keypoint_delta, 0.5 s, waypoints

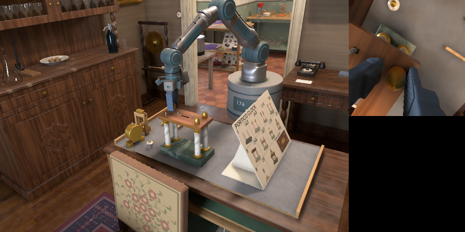R -33 559 1206, 1 100 0, 35 0 94, 35. Base. Camera 796, -3 45 89, 100 6 0

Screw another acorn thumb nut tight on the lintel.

R489500497544500502456501498 B500500500
